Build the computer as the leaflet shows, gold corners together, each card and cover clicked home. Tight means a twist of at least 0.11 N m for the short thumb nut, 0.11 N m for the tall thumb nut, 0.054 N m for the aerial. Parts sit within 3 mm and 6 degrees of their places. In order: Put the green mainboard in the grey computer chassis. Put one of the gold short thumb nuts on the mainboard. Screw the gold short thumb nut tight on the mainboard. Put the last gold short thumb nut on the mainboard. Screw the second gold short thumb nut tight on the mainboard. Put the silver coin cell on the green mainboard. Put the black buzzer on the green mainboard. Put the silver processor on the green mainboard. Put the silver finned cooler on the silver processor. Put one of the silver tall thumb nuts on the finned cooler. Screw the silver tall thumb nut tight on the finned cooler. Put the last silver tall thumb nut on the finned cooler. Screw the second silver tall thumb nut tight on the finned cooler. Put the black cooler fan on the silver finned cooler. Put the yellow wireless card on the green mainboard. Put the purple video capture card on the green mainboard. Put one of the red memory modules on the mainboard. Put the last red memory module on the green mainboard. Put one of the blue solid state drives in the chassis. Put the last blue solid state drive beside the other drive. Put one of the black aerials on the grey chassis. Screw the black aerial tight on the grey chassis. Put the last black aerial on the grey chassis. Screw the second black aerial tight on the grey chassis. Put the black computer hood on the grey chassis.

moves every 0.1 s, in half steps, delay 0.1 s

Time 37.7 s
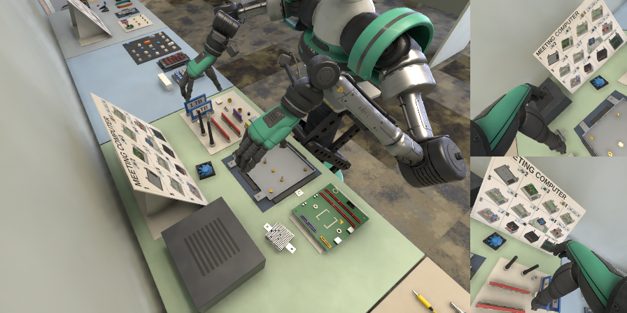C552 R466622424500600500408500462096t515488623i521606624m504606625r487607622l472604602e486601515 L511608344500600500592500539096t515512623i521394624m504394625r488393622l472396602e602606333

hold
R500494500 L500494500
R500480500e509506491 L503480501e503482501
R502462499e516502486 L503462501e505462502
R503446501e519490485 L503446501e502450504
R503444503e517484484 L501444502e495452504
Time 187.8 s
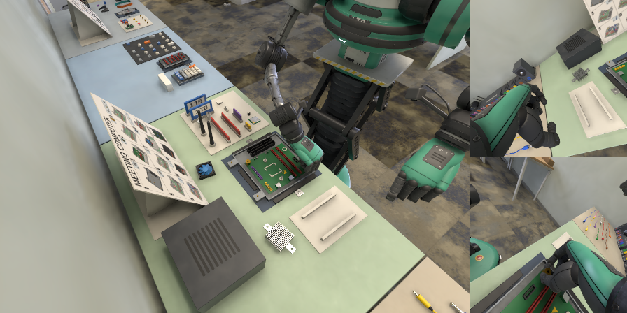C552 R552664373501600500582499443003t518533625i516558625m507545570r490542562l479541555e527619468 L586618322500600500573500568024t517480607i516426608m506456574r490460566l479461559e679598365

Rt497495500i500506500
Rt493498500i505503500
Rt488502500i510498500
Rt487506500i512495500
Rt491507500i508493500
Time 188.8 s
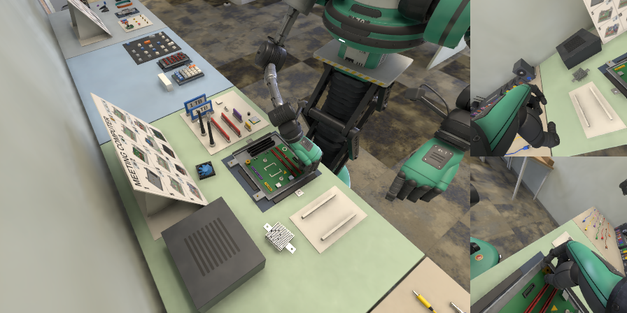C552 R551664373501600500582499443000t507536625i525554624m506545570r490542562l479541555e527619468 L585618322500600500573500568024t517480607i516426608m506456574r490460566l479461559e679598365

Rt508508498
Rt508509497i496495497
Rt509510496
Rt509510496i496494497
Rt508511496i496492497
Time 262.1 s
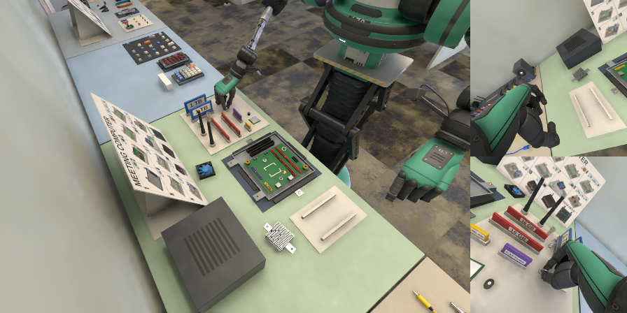C552 R481666455491600495417490446000t515538625i517553626m506544574r490540566l478539559e537599548 L585618322500600500573500568024t517480607i516426608m506456574r490460566l479461559e679597365

Rt502514495i503484494m500500497r500500497l501500497
Rt502518493i503482492
Rm500500497r500500497
Rt501509497i500491497m500500499r500500499
Rt499499500i498499500m500500502r500500502l500500501
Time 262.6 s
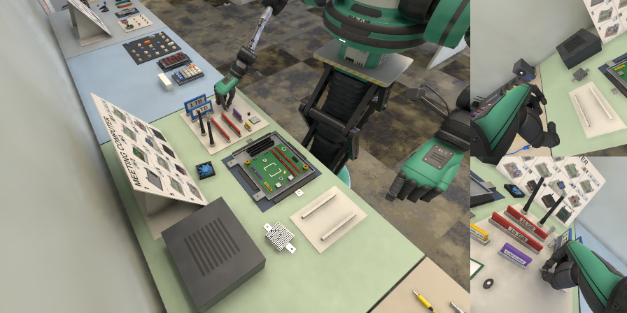C552 R480666456491600495416490446000t516539624i520551626m506544571r490540563l479540556e537599548 L585618322500600500573500568024t517480607i516426608m506456574r490460566l479461559e679597365

Rt499498500i498501500r500500502
Rt499498500i499502500
Rt500498500i499503500l500500501
Rt500498500i499505500
Rt500492499i497515499r500500501
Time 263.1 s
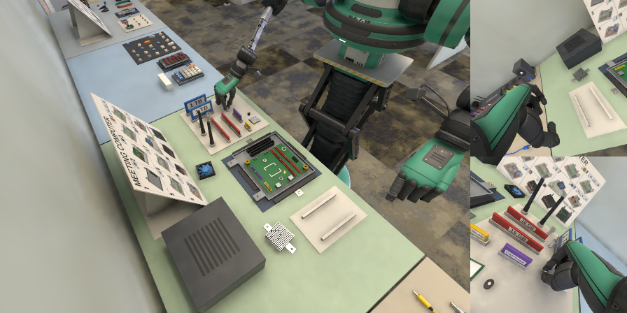C552 R481666455491600495417490446000t514535625i518551626m506544573r490540564l479539558e537599548 L585618322500600500573500568024t517480607i516426608m506456574r490460566l479461559e679597365

Rt501492499i497518498m500500501l500500501
Rt500496500i498510498
Rt500501500i499502500m500500501r500500501
Ri500498501
Rt500502500l501500501
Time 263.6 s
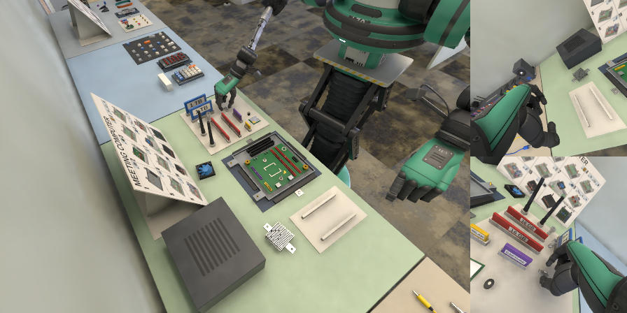C552 R481666455491600495417490446011t515529624i515566625m506544574r490540565l478539559e537599548 L585618322500600500573500568024t517480607i516426608m506456574r490460566l479461559e679597365

hold
Ri500499500
hold
R500492500
R502478499
R501466497e486480508
R502464499
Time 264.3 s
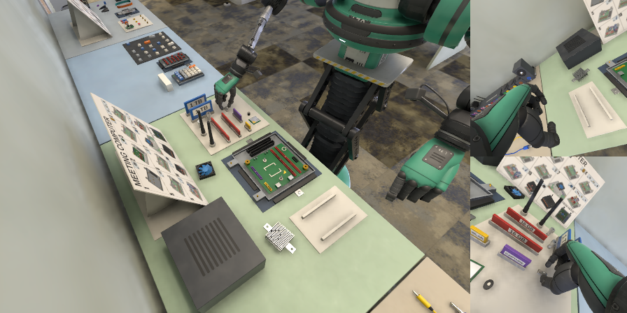C552 R481664455491599495417490446008t515530624i515564625m506544574r490540566l479539560e537598548 L585618322500600500573500568024t517480607i516426608m506456574r490460566l479461559e679597365

R500472500
hold
hold
hold
hold
hold
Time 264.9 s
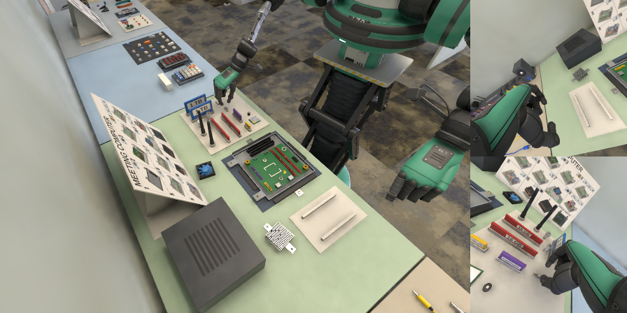C552 R481659455491600495417490446008t515530624i515564625m506544574r490540566l479539560e535595549 L585618322500600500573500568024t517480607i516426608m506456574r490460566l479461559e679598365

R500484500
R500470500
R500476500500498500500
R498496501
R498516501
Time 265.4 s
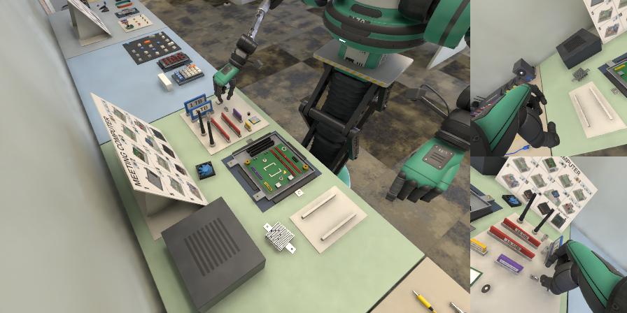C552 R481655455491600495417490445008t515530624i515564625m506544574r490540566l479539560e534593550 L585618322500600500573500568024t517480607i516426608m506456574r490460566l479461559e679598365

R500526500497500499500
R500520500
hold
hold
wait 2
R500516500503500501500
